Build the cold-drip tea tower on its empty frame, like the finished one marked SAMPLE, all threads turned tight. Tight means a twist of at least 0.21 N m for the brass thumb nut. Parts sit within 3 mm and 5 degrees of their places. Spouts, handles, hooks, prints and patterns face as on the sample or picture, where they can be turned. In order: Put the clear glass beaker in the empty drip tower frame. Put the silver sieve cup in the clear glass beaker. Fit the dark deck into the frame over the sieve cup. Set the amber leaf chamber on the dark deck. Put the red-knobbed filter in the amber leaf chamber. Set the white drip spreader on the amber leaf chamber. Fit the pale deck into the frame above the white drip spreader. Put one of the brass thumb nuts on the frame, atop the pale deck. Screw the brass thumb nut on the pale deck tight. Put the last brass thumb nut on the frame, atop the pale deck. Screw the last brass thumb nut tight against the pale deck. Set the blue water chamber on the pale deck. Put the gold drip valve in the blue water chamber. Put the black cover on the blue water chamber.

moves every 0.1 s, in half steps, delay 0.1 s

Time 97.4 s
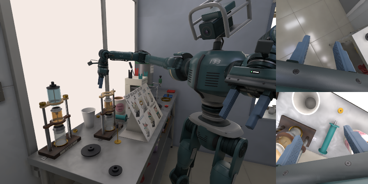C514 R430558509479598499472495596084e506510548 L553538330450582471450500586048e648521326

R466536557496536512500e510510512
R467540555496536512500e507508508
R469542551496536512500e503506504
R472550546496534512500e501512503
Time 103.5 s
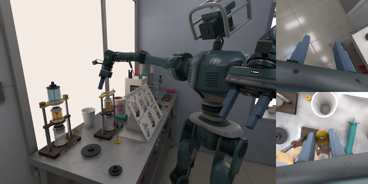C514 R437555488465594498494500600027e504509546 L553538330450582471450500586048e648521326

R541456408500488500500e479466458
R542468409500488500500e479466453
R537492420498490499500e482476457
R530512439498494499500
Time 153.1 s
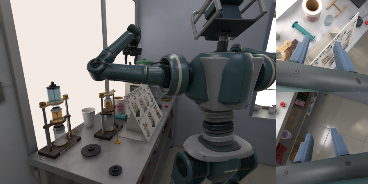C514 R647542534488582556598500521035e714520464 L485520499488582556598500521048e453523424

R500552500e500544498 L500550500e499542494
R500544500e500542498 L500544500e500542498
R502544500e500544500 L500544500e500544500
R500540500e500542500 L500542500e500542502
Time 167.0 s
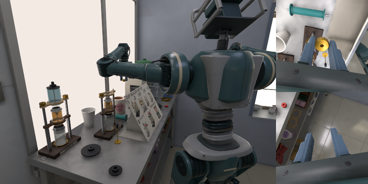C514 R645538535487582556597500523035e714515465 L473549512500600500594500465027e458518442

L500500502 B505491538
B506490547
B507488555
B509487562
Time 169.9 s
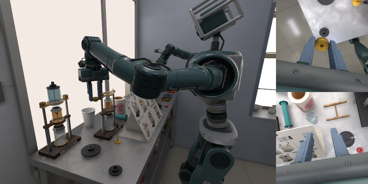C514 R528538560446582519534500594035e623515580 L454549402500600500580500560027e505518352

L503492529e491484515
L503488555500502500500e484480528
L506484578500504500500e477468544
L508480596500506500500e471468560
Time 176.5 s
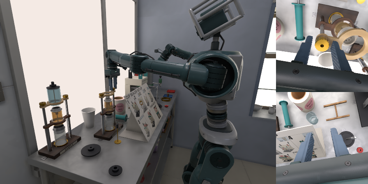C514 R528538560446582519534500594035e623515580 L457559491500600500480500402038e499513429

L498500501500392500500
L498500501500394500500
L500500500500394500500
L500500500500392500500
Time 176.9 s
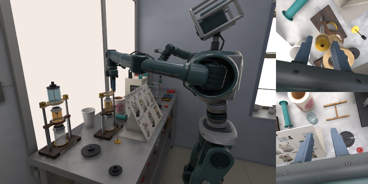C514 R528538560446582519534500594035e623515580 L457559491500600500554500416038e499513429

L500500500500392500500
L500500500500392500500
L500500500500394500500
L500500500500394500500
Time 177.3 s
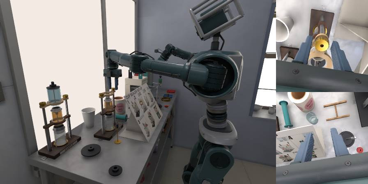C514 R528538560446582519534500594035e623515580 L457559491500600500595500469038e499513429

L500500500500392500500
L500500500500392500500
L500500500500394500500
L500500500500394500500
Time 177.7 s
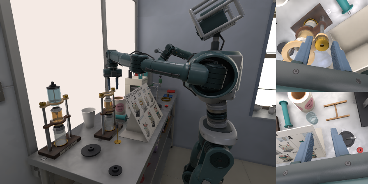C514 R528538560446582519534500594035e623515580 L457559491499600500590501544038e499512429

L500500500500392500500
L500500500500392500500
L500500500500392500500
L500500500500394500500
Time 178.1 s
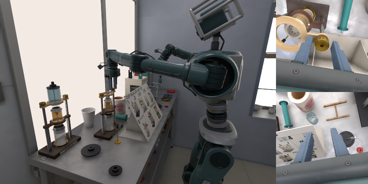C514 R528538560446582519534500594035e623515580 L457559491499600500533501594038e499512429

L502500499500394500500
L502500499500394500500
L500500500500392500500
L500500500499392498500
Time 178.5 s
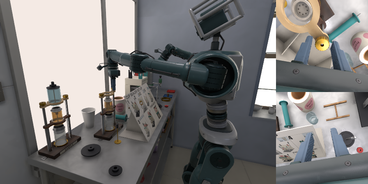C514 R528538560446582519534500594035e623515580 L457559491499600499458500591038e499512429

L500502500499392498500
L500502500500394500500
L500500500500394500500
L500500500500398500500
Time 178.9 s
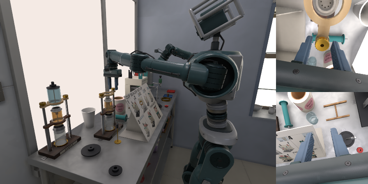C514 R528538560446582519534500594035e623515580 L457559491500600499406500535038e500512429

L500500500500420500500
L501502502500448500500
L500500500500474500500
hold
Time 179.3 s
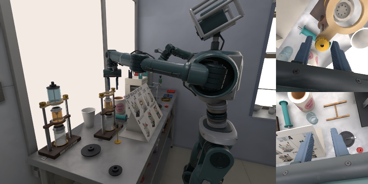C514 R528538560446582519534500594035e623515580 L457559491500600499401500485038e500512429

hold
L500500500500500500484
hold
hold
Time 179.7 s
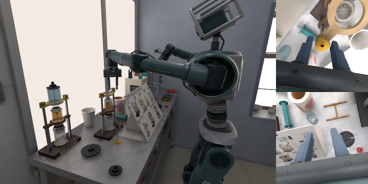C514 R528538560446582519534500594035e623515580 L457559491500600499401500483027e500512429

hold
L500500500500508500500
L500500500500546500494
L500500500500584500500
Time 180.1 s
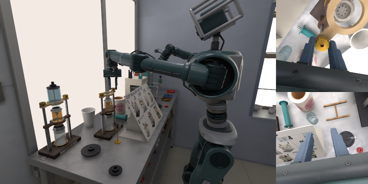C514 R528538560446582519534500594035e623515580 L457559491500600499401500489027e500512429

L500500500500604500500
L500500500500610500500
L500500500500610500500
L500500500500610500500
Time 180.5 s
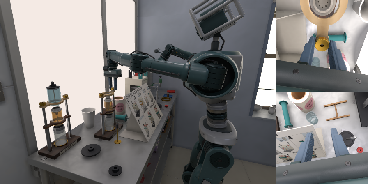C514 R528538560446582519534500594035e623515580 L457559491500600499420500560027e500512429

L500500500500610500500
L500500500500610500500
L500500500500610500500
L500500500500610500500
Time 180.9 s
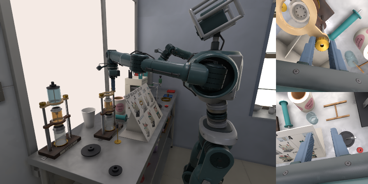C514 R528538560446582519534500594035e623515580 L457559491500600499496501600027e499512429

L500500500500610500500
L500500500500610500500
L500500500500610500500
L500500500500610500500
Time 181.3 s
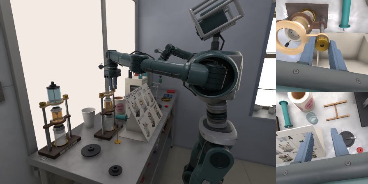C514 R528538560446582519534500594035e623515580 L457559491499600499561501579027e499512429

L500500500500610500500
L500500500500610500500
L501500502500610500500
L501500502500610500500
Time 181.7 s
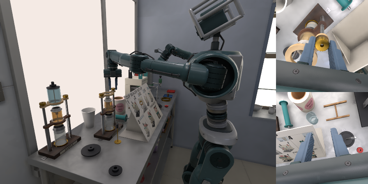C514 R528538560446582519534500594035e623515580 L457559491499600500599501512027e499512429

L501500502500610500500
L501500502500610500500
L501500502500610500500
L501500502500610500500
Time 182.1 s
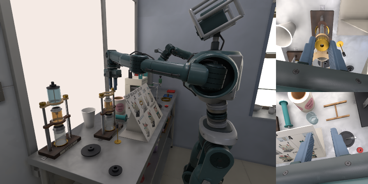C514 R528538560446582519534500594035e623515580 L457559491500600500578500438027e499513429

L501500502500610500500
L501500502502610499500
L501500502502610499500
L501500502500610500500
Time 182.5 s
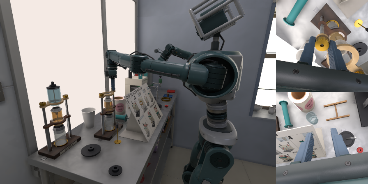C514 R528538560446582519534500594035e623515580 L457559491500600500510500401027e499513429

L500500500500610500500
L500500500500604500500
L500500500500566500500
hold
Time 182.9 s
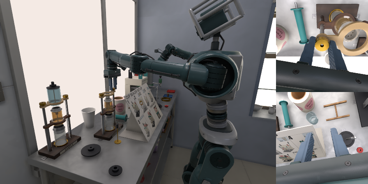C514 R528538560446582519534500594035e623515580 L457559491500600500440500420027e499513429

L500500500500504500500
hold
hold
L500500500500500500511
hold
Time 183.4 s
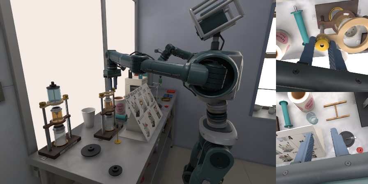C514 R528538560446582519534500594035e623515580 L457559491500600500436500423027e499513429

hold
hold
L500498500500492500500
L500498500500456500500
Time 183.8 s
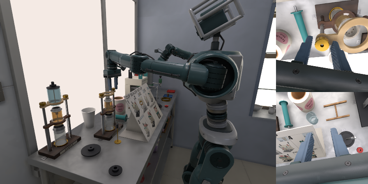C514 R528538560446582519534500594035e623515580 L457559491500600500436500423038e499513429

L500500500500418500500
L500500500500398500500
L500500500500394500500
L500500500500392500500
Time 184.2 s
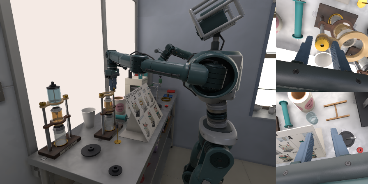C514 R528538560446582519534500594035e623515580 L457559491500600500480500402038e499513429

L500500500500394500500
L500500500500394500500
L500500500500394500500
L500500500500392500500
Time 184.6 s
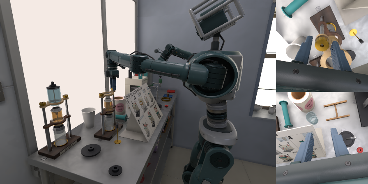C514 R528538560446582519534500594035e623515580 L457559491500600500562500421038e499513429

L500500500500392500500
L500500500500392500500
L500500500500394500500
L500500500500394500500
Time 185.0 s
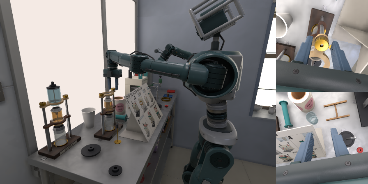C514 R528538560446582519534500594035e623515580 L457559491500600500598500478038e499513429

L500500500500392500500
L500500500500392500500
L500500500500394500500
L500500500500394500500
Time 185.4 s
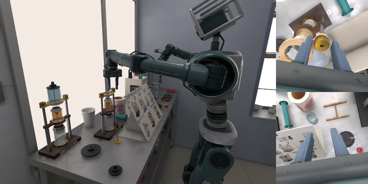C514 R528538560446582519534500594035e623515580 L457559491499600500585501553038e499512429

L500500500500394500500
L500500500500392500500
L500500500500392500500
L500500500500394500500
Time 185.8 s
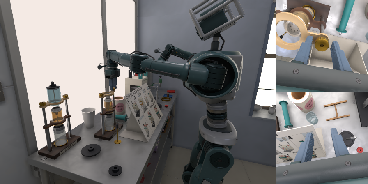C514 R528538560446582519534500594035e623515580 L457559491499600500524501597038e499512429

L500500500500394500500
L500500500500392500500
L500500500500392500500
L502500499499394498500
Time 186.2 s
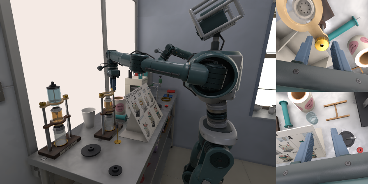C514 R528538560446582519534500594035e623515580 L457559491499600499441500581038e499512429

L502500499499394498500
L500500500500392500500
L500500500500396500500
L500502500500420500500
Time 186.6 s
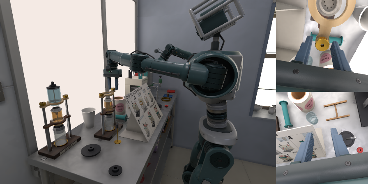C514 R528538560446582519534500594035e623515580 L457559491500600499403500526038e500512429

L500502500500448500500
L500502500500474500500
hold
hold
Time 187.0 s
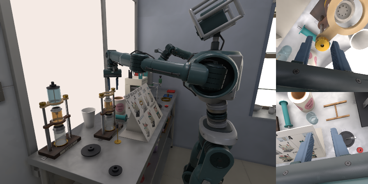C514 R528538560446582519534500594035e623515580 L457559491500600499401500483038e499512429

L500500500500502500485
hold
hold
hold
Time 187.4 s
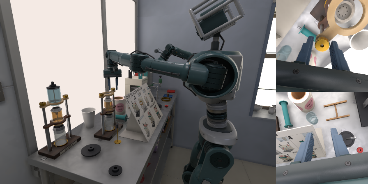C514 R528538560446582519534500594035e623515580 L457560491500600499401500484029e499512429

hold
hold
L500500500500506500494
L500500500500544500500
L500500500500584500500
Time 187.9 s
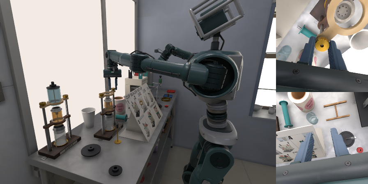C514 R528538560446582519534500594035e623515580 L457560491500600499401500485027e499512429

L500500500500606500500
L500500500500610500500
L500500500500610500500
L500500500500610500500
